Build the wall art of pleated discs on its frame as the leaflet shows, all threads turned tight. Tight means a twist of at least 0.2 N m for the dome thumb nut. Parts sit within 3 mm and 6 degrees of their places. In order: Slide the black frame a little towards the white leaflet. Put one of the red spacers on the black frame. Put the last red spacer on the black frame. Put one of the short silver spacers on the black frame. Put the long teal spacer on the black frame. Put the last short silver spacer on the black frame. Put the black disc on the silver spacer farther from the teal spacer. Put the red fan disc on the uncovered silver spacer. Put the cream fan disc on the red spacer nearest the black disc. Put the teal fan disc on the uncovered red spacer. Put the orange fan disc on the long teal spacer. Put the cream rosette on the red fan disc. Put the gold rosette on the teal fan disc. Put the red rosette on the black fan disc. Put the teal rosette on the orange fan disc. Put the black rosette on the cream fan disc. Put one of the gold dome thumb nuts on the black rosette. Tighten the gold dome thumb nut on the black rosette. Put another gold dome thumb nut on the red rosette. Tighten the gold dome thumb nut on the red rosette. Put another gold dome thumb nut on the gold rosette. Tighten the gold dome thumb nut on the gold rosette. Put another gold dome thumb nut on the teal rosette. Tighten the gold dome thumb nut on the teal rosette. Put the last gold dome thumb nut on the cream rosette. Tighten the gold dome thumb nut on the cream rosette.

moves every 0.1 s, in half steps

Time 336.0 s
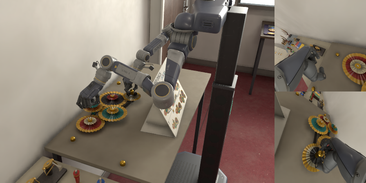C530 R491722622500600500431500427013t517528606i517566608m507545563r490542556l478542551e556650700 L442687528501600500584500555019t516477607i517429608m506457574r490460566l479461559e525650494

R500500500500442500500t500497500i500503500
R500500500500442500500t499496500i499504499
R502498499500438500500
R504498499500430500500t500498500i500502500m500499505r500499504l501498502
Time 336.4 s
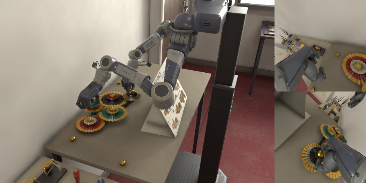C530 R491722622500600501471501404019t516524606i517571607m507545563r490541557l478542551e549645698 L442687528501600500584499555019t516477607i517429608m506457574r490460566l479461559e525650494

R504498499498418501500m500498507l500499503
R503498498498404501500m500498508r500499507l500498505e447502437
R504500495500396500500m500500506
R504498495500392500500r500500504
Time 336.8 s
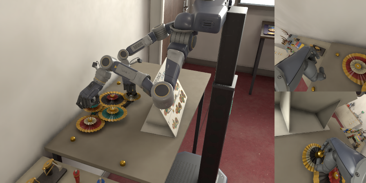C530 R491722621500600500542500409019t517523606i517571608m507543573r490540564l478539557e539646685 L442687528501600500584500555019t516477607i517429608m506457574r490460566l479461559e525650494

R504498499500408500500m500501502r500500502l501500502e439478408
R506498501500450500500r500500502
Rl500500502
hold
